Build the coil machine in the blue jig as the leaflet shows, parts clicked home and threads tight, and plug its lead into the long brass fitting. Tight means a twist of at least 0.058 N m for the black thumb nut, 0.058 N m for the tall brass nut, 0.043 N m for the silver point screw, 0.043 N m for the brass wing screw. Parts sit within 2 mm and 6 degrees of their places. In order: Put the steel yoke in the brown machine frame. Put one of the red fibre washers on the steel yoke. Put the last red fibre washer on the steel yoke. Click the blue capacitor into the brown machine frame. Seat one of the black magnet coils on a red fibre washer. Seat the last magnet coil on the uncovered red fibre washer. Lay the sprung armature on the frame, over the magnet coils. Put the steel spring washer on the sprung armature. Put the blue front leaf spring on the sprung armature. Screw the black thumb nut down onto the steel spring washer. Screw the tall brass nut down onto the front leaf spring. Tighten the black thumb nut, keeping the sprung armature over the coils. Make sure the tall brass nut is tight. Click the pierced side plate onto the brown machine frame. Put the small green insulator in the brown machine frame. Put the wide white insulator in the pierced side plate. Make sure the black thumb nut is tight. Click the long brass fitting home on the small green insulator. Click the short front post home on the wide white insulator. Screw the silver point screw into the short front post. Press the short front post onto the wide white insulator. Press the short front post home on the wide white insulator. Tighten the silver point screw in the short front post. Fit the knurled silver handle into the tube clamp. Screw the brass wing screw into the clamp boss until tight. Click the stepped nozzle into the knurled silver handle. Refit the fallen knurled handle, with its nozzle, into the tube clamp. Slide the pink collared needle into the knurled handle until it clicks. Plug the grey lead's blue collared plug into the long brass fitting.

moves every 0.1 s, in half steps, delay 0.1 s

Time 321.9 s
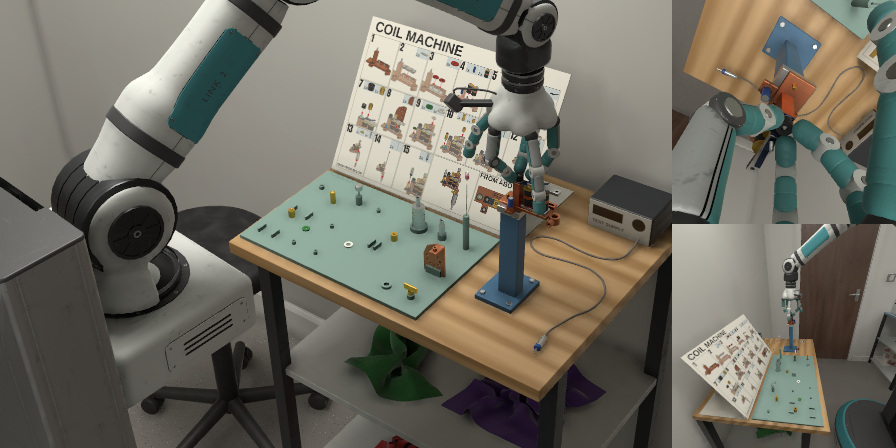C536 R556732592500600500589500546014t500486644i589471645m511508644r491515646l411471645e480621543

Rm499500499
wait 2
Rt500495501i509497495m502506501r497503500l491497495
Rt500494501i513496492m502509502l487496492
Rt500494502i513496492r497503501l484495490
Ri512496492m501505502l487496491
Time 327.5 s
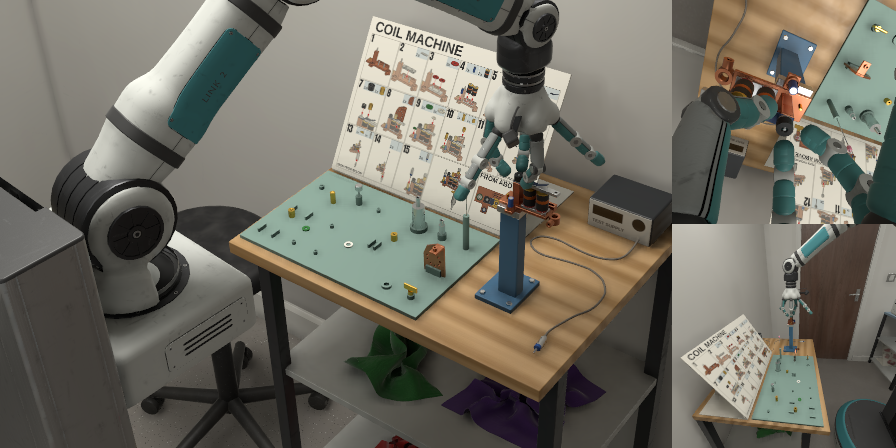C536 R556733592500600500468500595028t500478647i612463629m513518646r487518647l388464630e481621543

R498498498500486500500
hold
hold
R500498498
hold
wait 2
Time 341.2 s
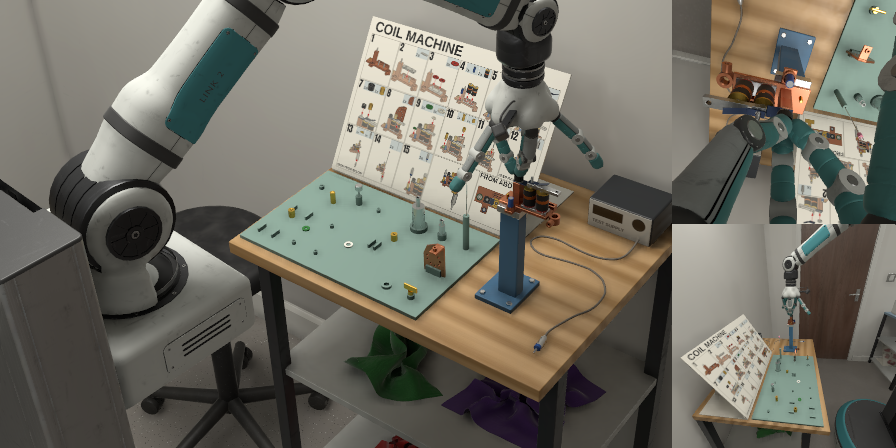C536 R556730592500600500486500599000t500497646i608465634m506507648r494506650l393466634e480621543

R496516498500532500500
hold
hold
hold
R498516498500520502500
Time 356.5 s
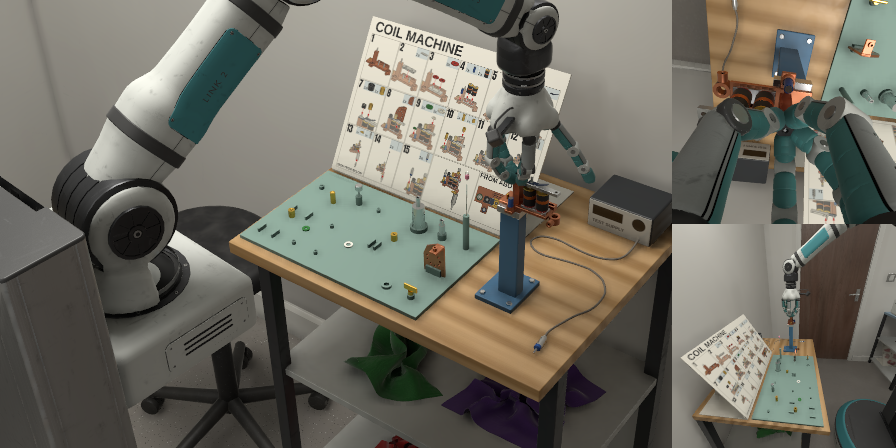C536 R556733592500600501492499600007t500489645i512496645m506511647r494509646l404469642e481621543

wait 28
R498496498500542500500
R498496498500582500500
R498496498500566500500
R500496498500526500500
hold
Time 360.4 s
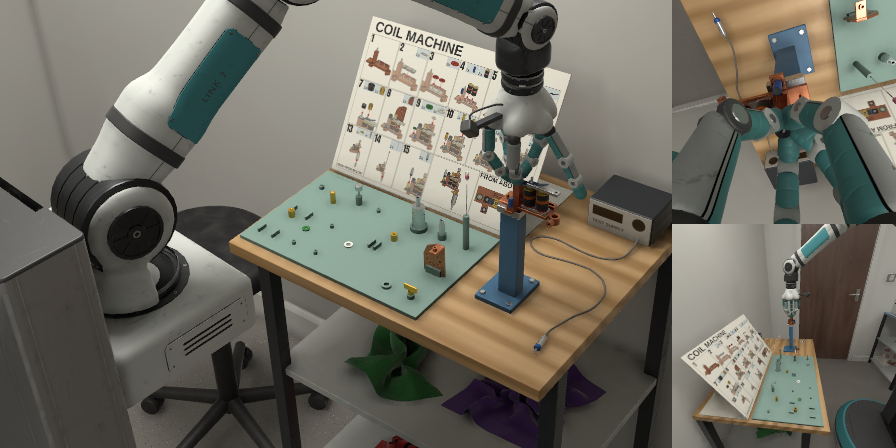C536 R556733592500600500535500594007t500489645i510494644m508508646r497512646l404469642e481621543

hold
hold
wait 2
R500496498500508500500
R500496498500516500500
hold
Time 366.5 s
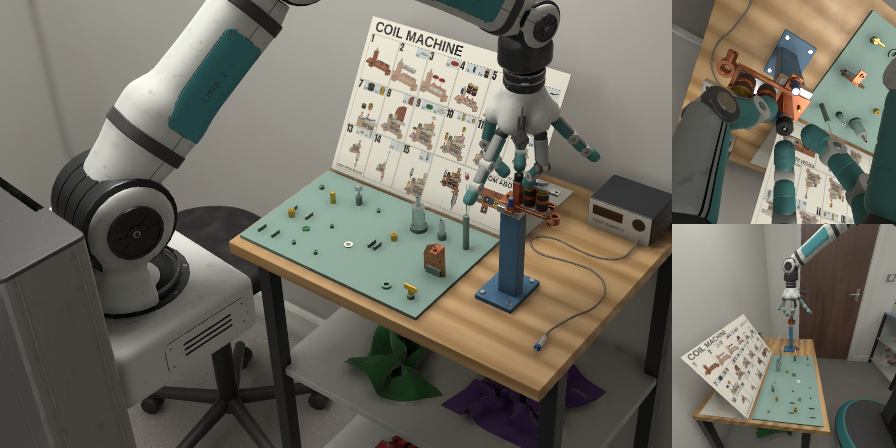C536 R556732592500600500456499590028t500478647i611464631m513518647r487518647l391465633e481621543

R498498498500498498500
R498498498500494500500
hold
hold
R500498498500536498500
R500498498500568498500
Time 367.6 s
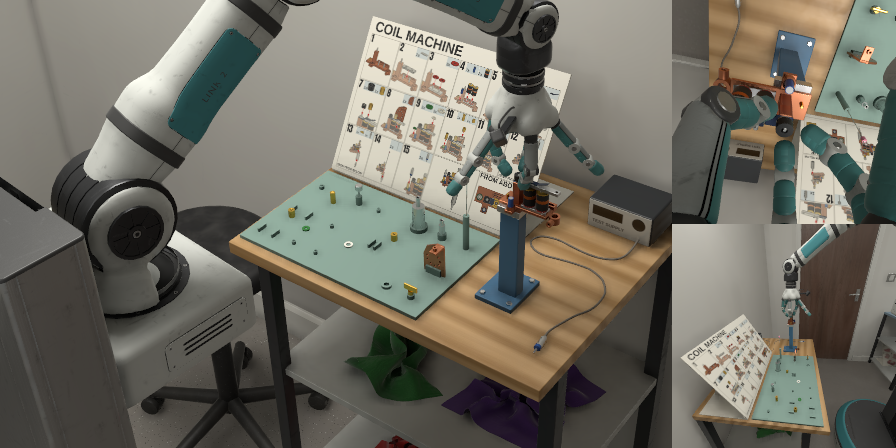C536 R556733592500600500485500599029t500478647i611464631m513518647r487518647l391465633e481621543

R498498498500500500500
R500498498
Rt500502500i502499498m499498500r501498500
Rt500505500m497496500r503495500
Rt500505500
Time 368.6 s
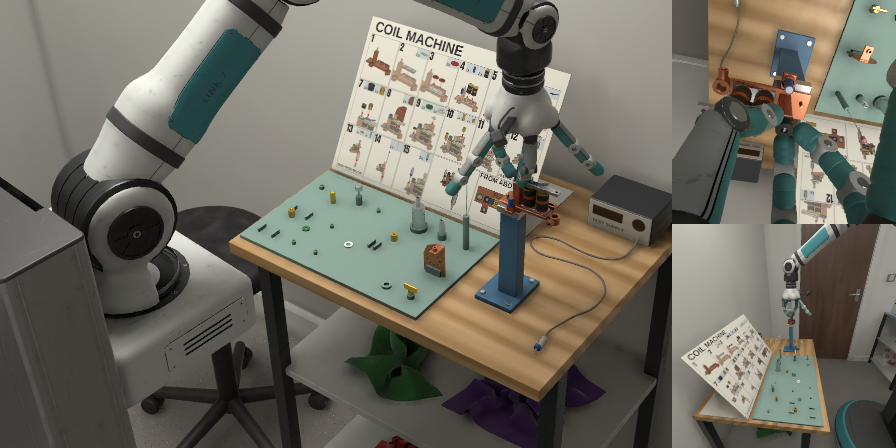C536 R556733592500600500485500599012t500487647i612463630m508512648r492511648l391465633e481621543

Rt500511493i499500501m494491493r507490493l497499497
Rt500521485i497501503m488483487r513482486l500499500
Rt500529477i494502506m483478480r517477479l503501503
Rt500527478i492503506r516478480l505502504
Rt500527479i493502506l506502505
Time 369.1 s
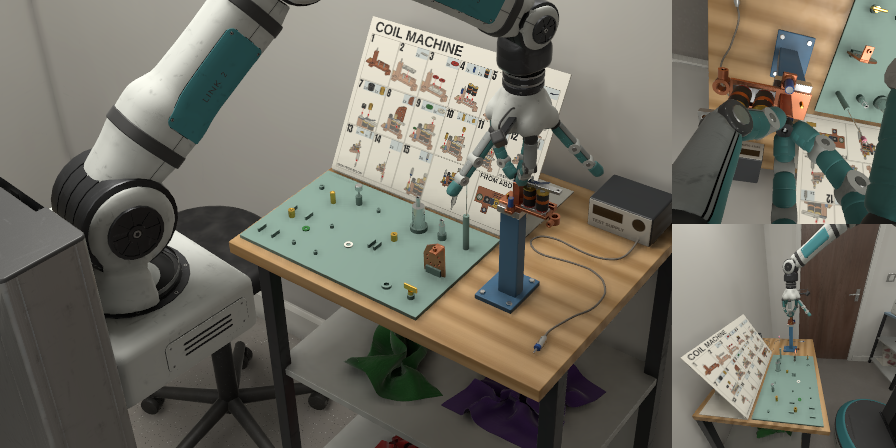C536 R556733592500600500485500599008t500489646i609464632m508510647r494510647l392465634e481621543

Rt500526480i494502505r515478481l505502504
Ri494502504l505502503
hold
hold
Ri493503504
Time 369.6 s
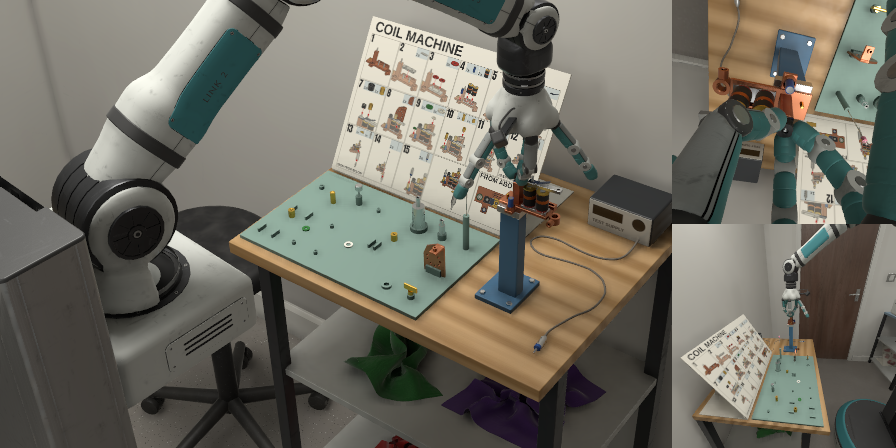C536 R556733592500600501485499599007t500489645i598468641m508510646r494510646l401468640e481621543

Ri492503504
Ri483505508
Ri483505507
Ri483506506
Ri482506505
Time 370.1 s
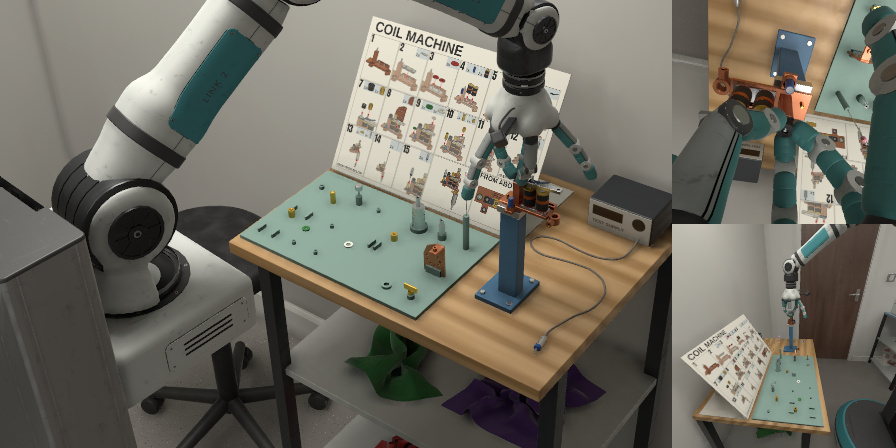C536 R556733592500600501485499599007t500489645i581474649m508510646r494510646l401468640e481621543

Ri482506504
Ri482506503
Ri482506501
Ri482506500
Ri482506499
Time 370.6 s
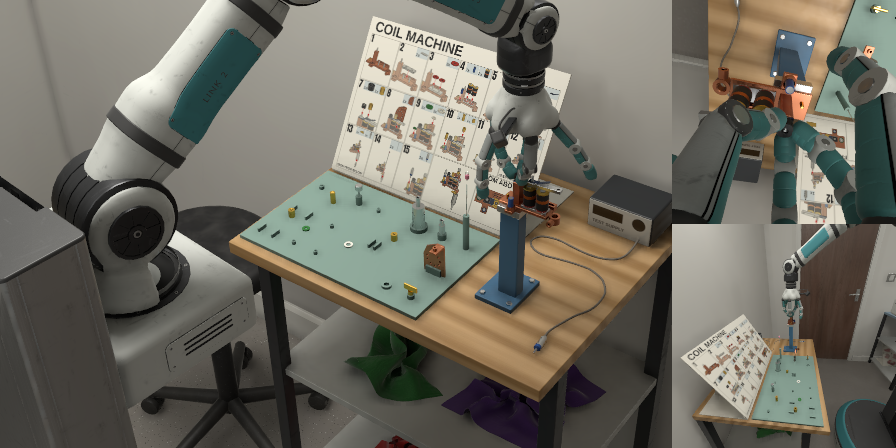C536 R556733592500600501485499599007t500489645i555482653m508510646r494510646l401468640e481621543

hold
Ri504499498
Ri483505496
hold
Ri483505496
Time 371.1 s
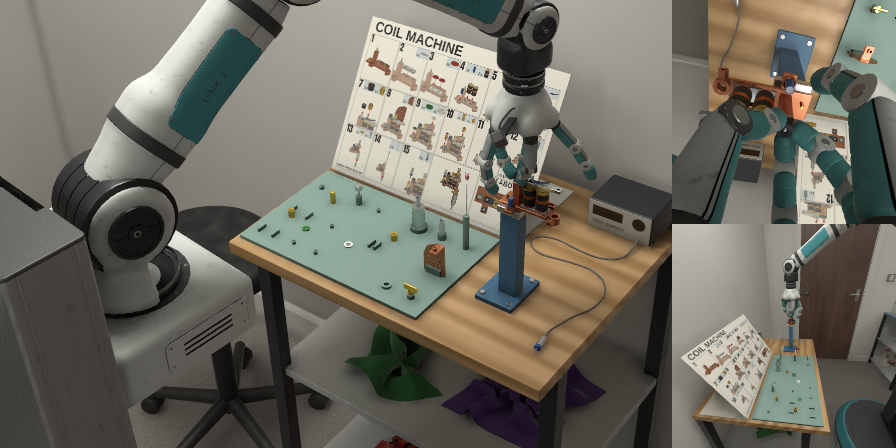C536 R556733592500600501485499599007t500489645i542486652m508510646r494510646l401468640e481621543

Ri484505494
Ri484505493
Ri486505494
Ri488504495
Ri489504495
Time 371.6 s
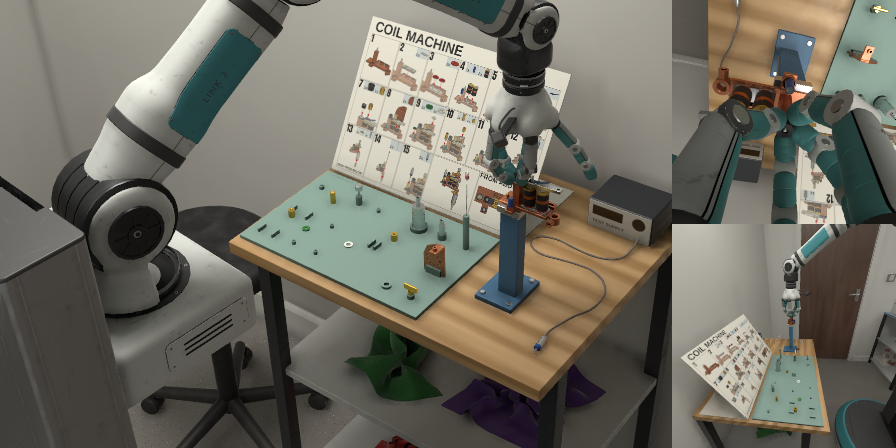C536 R556733592500600501485499599007t500489645i513496643m508510646r494510646l401468640e481621543

Ri489504495
Ri489504494
hold
Ri490503494
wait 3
R498494500
hold
hold
R498494500500544500500
R498494500500588500500
R498494500500606500500
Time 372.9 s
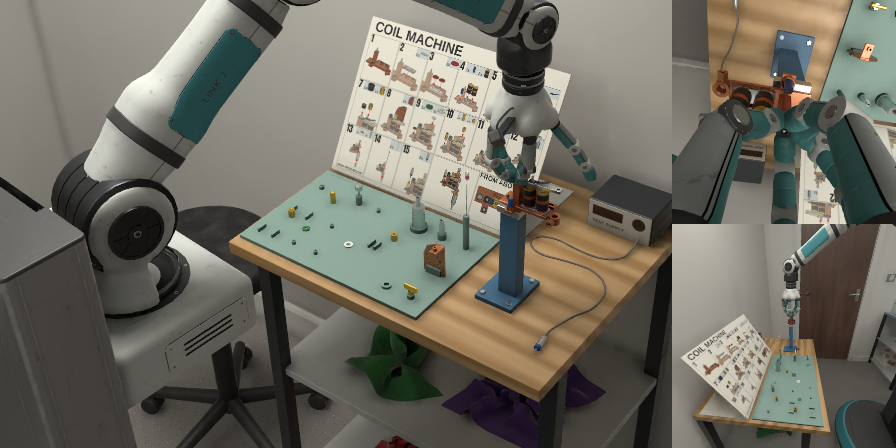C536 R556733592500600500506500600007t500489645i510496643m508509646r494511647l401468640e481621543

R502494500500606498500
R502494498500584498500
R502494500500554500500
R502494500500528500500
Rm483487485r504477485
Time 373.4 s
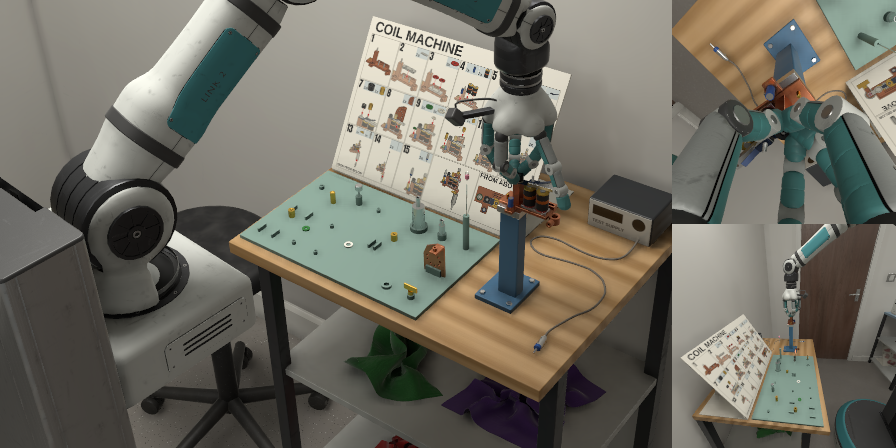C536 R555733592500600500568500573004t500492644i508495642m509504644r504511644l401468640e480621543

Rm482485483
Rr504477485
Rt500520485i497504497m485486486r504480487
Rt500509495i498502498m494494495r501491496
Rt500499500i500501500m501500500r498500500
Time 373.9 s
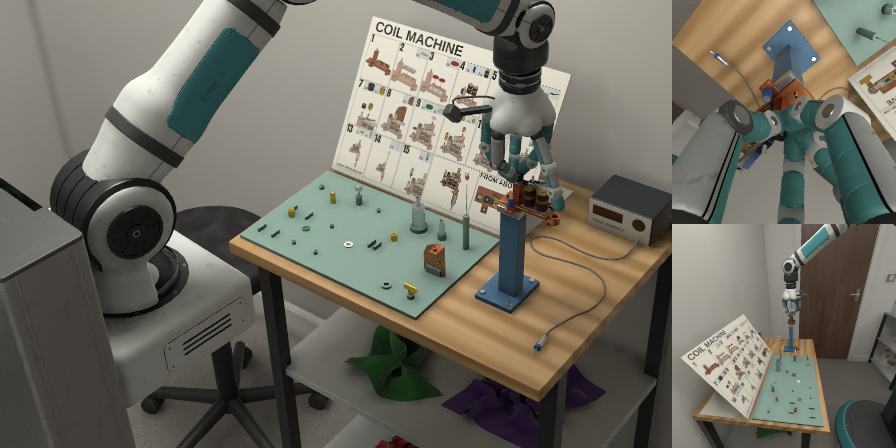C536 R555733592500600500571500570004t500491644i511493642m509504644r503512644l401468640e480621543

Ri500501500m502500500r497500500
Rt500500499i500501500m502500499r495501500
Rt500501498m502499498r495501500
R502498496t500498499i520495508m502502499r492502501l497499498
Rt500493500i559484509m504507501r488505502l492497494
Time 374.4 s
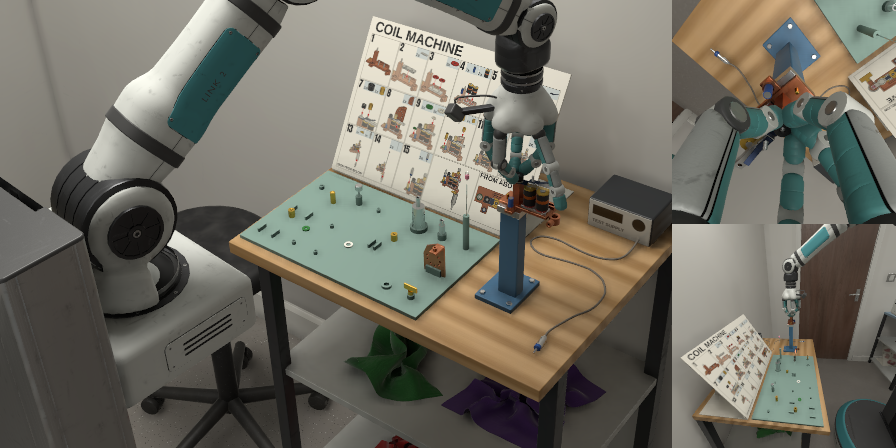C536 R556733592500600500572500570011t500487645i513493644m512506645r500514644l401468640e480621543

Rt500489501i578478499m505509502r485506502l489496492
Ri571479486m502509502r490504502l490497492
Rt500497501i547486479m500506501r496501501l494498495
Ri524492484l497499497
Ri510497492m499502500
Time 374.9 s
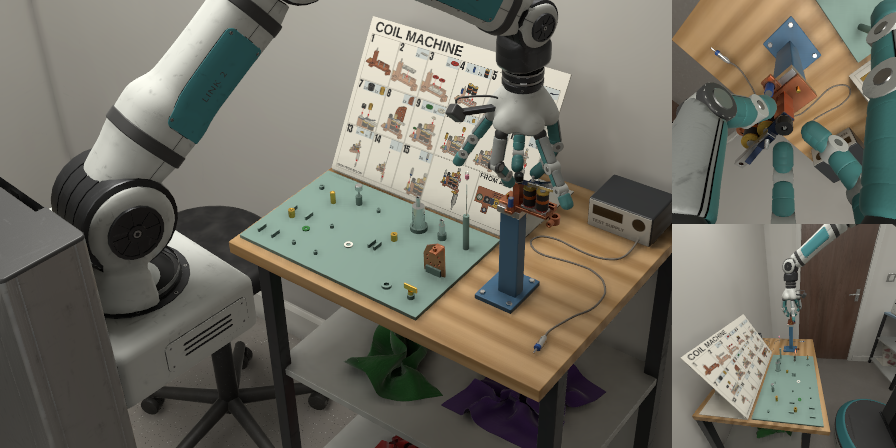C536 R556733592500600500572500570030t500477646i601468639m515516646r485519647l390465632e480621543

Ri507498495m499501500
Ri506498495l497499497
Rr501500500l497499497
Ri506498495
Rm499500500
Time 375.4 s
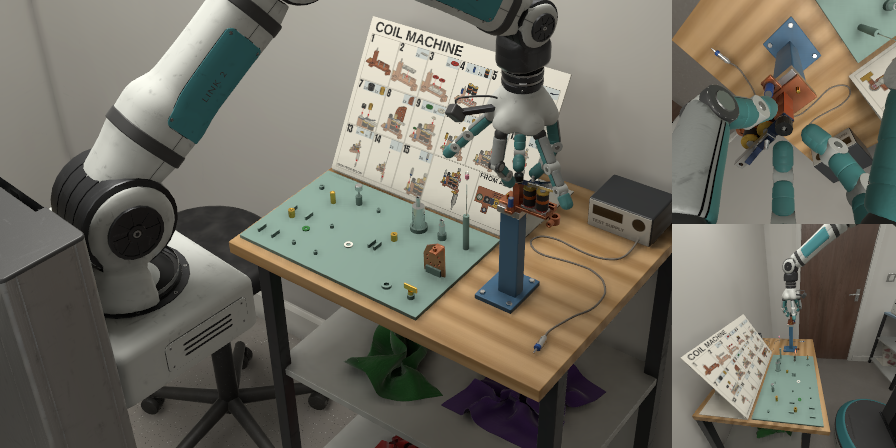C536 R556733592500600500572500570029t500478646i609465633m514518647r486518647l389464631e480621543

R498500498
Rl497499497
Ri502499498
hold
hold
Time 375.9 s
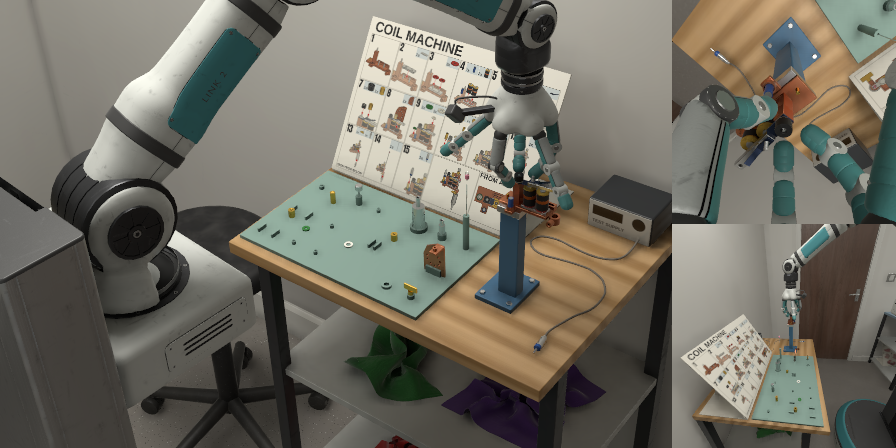C536 R556733592500600500572500570029t500478646i612464630m513518646r487518647l388464630e480621543

R500494496502512500500
R500492496502524500500
R500494498500536500500
R498498498500540500500
R498498498500526500500
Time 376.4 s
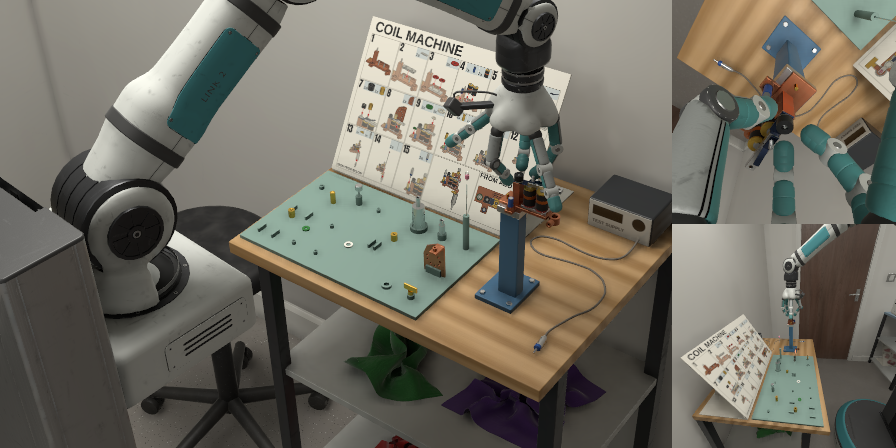C536 R556732592500600500584500554029t500478646i613463629m513518646r487518647l388464630e480621543

R500498498500510500500
R500498498
hold
hold
R498498498500506500500
R498498498500510500500
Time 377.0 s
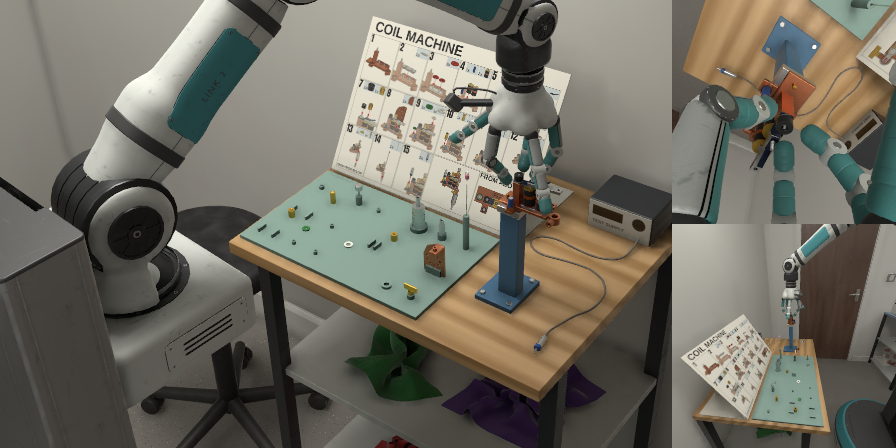C536 R556732592500600500588500547029t500478646i613463629m513518646r487518647l388464630e480621543

R498498498500508500500
hold
hold
R500498498500504500500
R500498498500508500500
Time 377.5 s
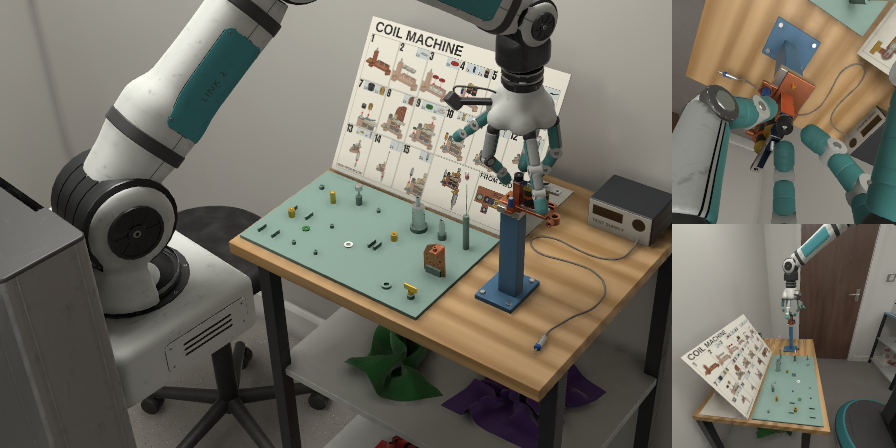C536 R556732592500600500591500543029t500478646i613463629m513518646r487518647l388464630e480621543

hold
hold
R498498498500456500500r500499500
R498498498500412500500
R500500498502394500500
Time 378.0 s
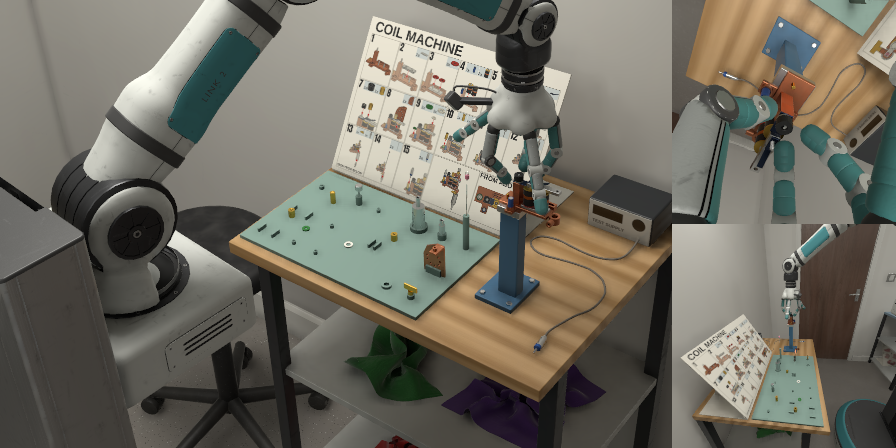C536 R556732592500600500587500550029t500478646i613463629m513518646r487518647l388464630e480621543

R500502496502392500500
R500502496500392500500
R498500498500398500500
R498498498500436500500
hold
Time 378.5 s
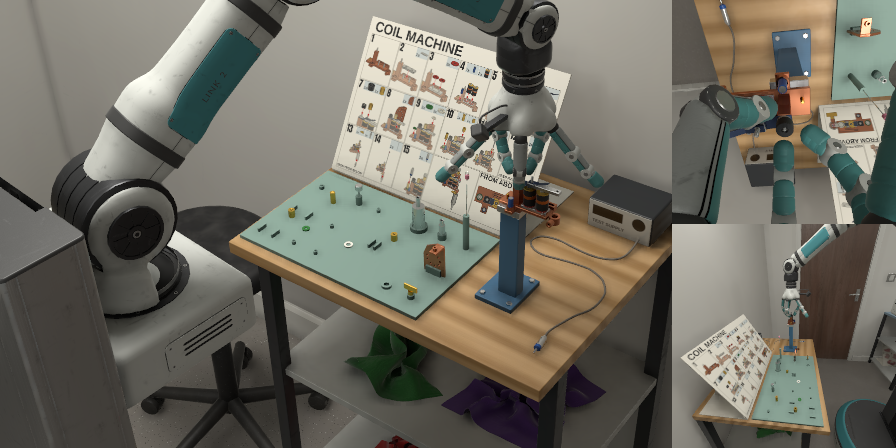C536 R556733592500600501507499600028t500478646i613463629m513518646r487518647l388464630e481621543

R500498498
R500498498500500500500
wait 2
Rt500501500m499499500r501499500l499499499
Rt500504500m497496500r503496500
Rt500504500
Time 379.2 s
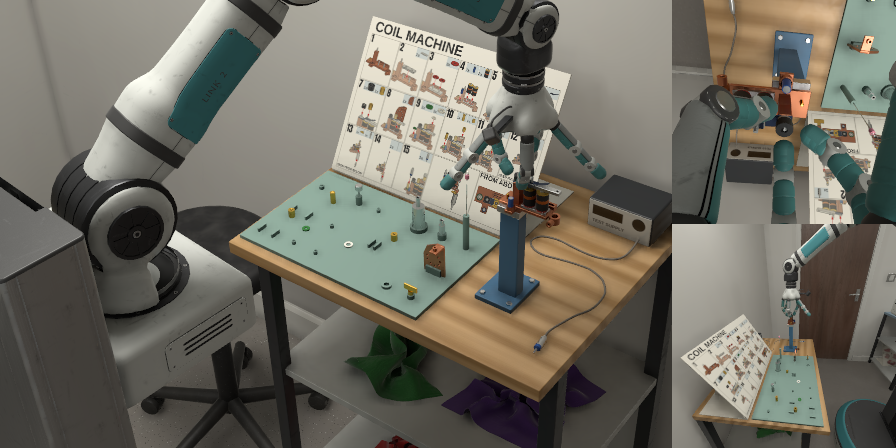C536 R556733592500600500497500600026t500479646i613463629m512517647r488517647l388463630e481621543

Rt500504500m497496500r503496500
Rt500504500m497496500r503496500
Rt500504500m497496500r503496500
Rt500504500m497496500r504496500
Rt500505500m497496499r504495499
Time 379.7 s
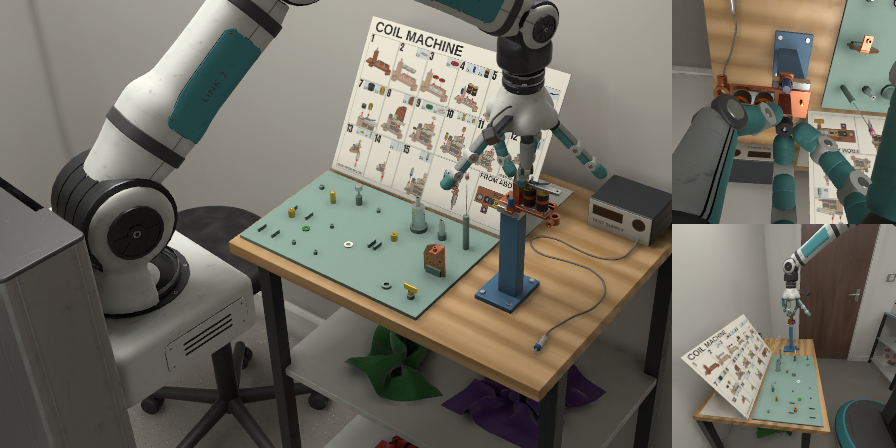C536 R556733592500600500497500600013t500486646i613463629m509511647r491512647l387463629e481621543

Rt500505500m499499499r501499499
Rt500505497i499500501m496495497r504495496
R498500498t500515489i497501503m490487490r510486489l503501502
Rt500524481i494502505m485479483r516478482l505502505
R498498498500506500500t500527479i492503507m484478481r517477480l506502505
R500496496500536500500t500521485m487483486r514481485l506502505
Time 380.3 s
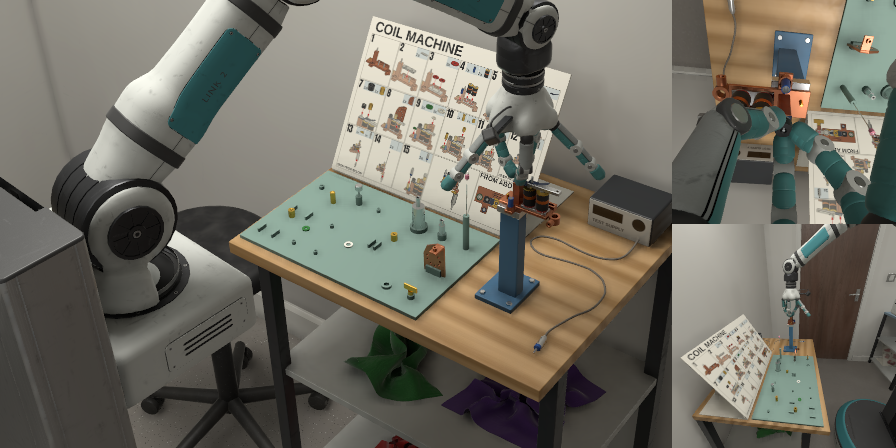C536 R556733592500600500497500600007t500489645i609465633m507509646r493510646l391464632e481621543

R500496496500570500500t500518488i494502505m489486489r512483488l506502505
R498496498500586498500t500519487i494502505m487485488r512482487l506502505
R498498498500584500500t500522484i494502504m484484485r513480484l506502504
R498498498500552500500t500524482i497501502m482482483r514478482l505502504
R498498498500520500500t500525481m480482482r514477481
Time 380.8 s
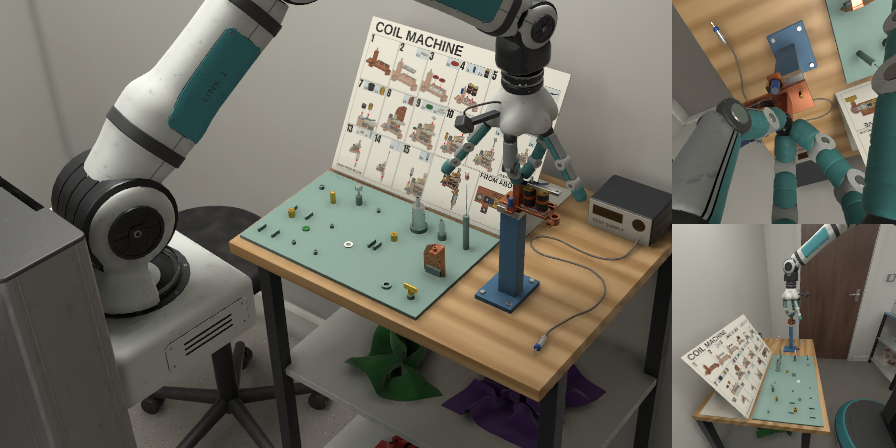C536 R556733592501600500552500585007t500489645i601467639m509508646r495510646l398467639e480621543

Rm479483481r512476481l503501502
Rm478483481r511476482l501500500
R498496498500502500500
R498496498500512500500t501525481l501500500
R498496498500522500500t501525481m477484481l504501502
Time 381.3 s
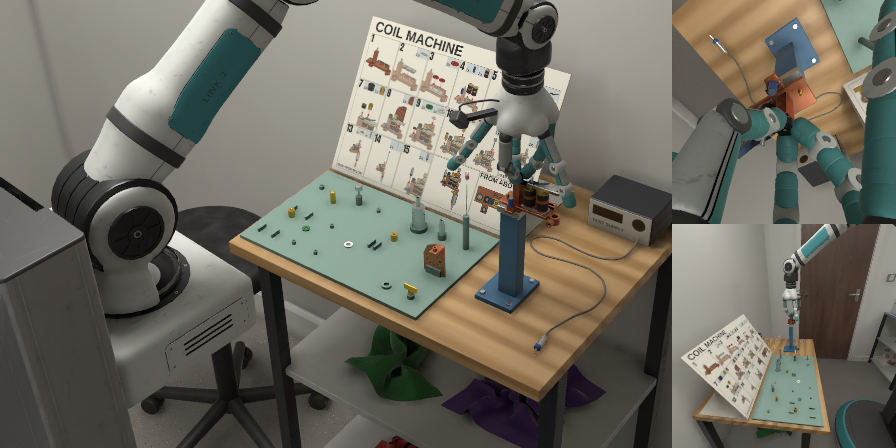C536 R556733592501600500561500579007t500489645i597469642m510507646r496510646l402468641e480621543

R498496498500518500500t501525481l505502503
hold
Rt501525481m475485481r509475482l504501502
Rt501525481
R498496498500504500500t501525481l502501501
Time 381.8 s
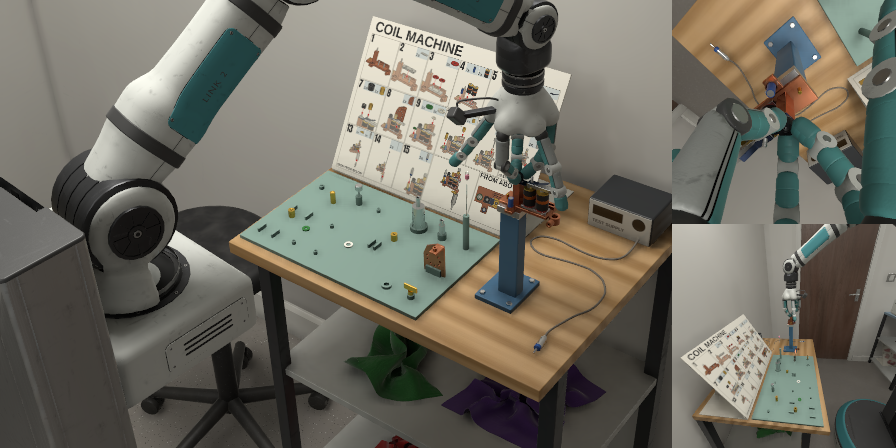C536 R556733592501600500568500573007t500489645i597469642m511507646r497511646l408470644e480621543

R498496498500516500500t502525481m474486481l502501501
R498496498500524500500t502525481r508474482
R498496500500518500500t502525481
Rt502525481m473487481r508473481l501500500
R502498494t502525481m477488483r510473480
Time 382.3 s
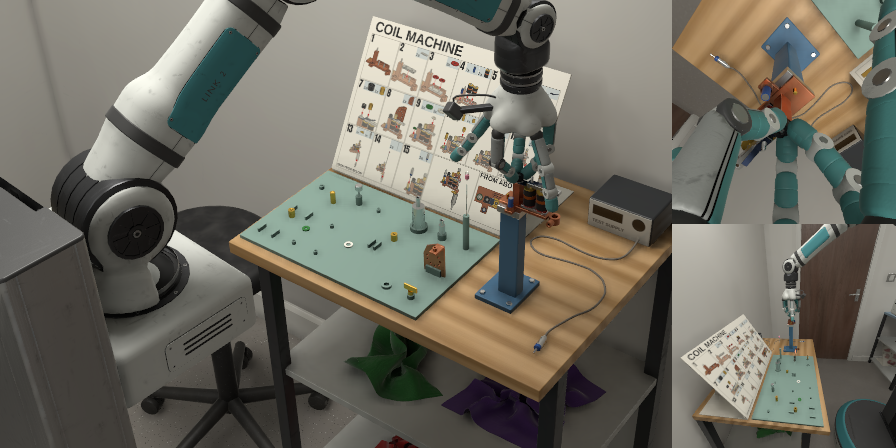C536 R555733593500600500576500565005t500490645i597469642m507506645r494511647l410471645e480621543

Rt502524481i503499498m479489484r512473479
Rt502524481r513472478
R502498494500502500500t501518488i502499499m485491489r511480486
R500496496500506500500t500505497i500499500m495498497r503493496
R498496500500508500500t500499500i499500501m500501500r499500500
R498498500500508500500r499500500
